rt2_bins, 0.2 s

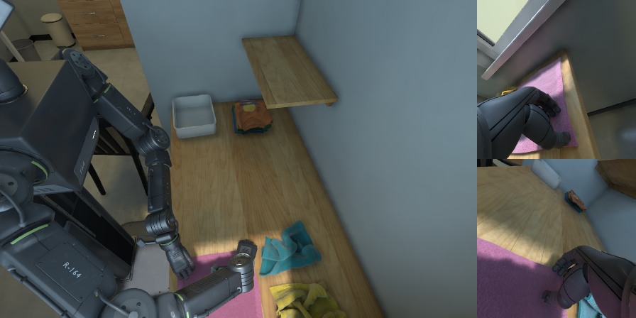R 519 -224 15, 0 0 -100, 34 94 0, 36, tips 13 15 104, 18 64 105, 3 64 105, -11 64 102, -23 66 92. L 307 -238 15, 0 1 -100, -41 91 1, 35, tips 13 -15 104, 17 -63 105, 3 -64 105, -10 -65 102, -23 -66 92. Base. Camera 463 -461 864, 9 62 -78, 99 -13 2

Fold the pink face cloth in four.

0 128 128 127 128 128 128 142 128 128 128 128 128 128 128 128 128 128 128 128 128 128 128 129 128 127 128 128 128 141 128 128 128 128 128 128 128 128 128 128 128 128 128 128 128 128 128 128
